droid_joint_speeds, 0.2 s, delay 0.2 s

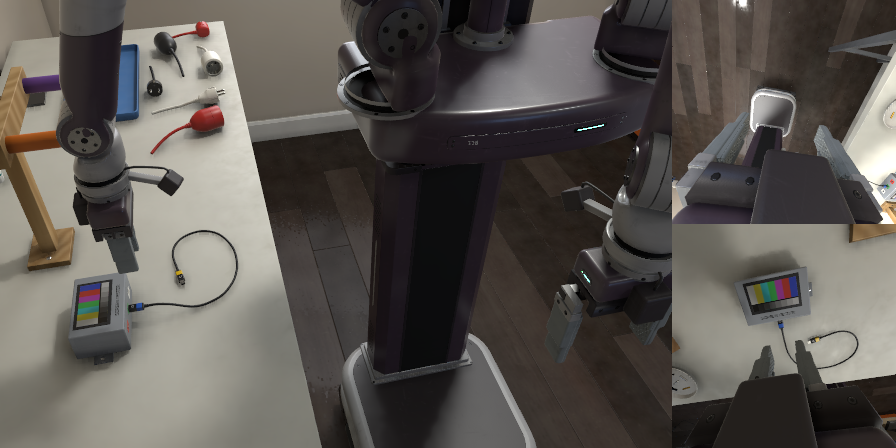R joints 91 44 23 96 0 17 -1, 55 -573 136, 0 0 -100, -100 0 0, 32. L joints -33 35 19 92 0 34 33, 411 -44 231, 0 0 -100, 0 -100 0, 94. Torso joints 841. Camera 761 -421 776, -73 17 -66, 23 97 0

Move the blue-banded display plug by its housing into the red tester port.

[-0.03, 0.31, 0.05, -0.22, 0.00, -0.13, 0.03, 0.65, 0.00, 0.00, 0.00, 0.00, 0.00, 0.00, 0.00, 0.00, 0.000]
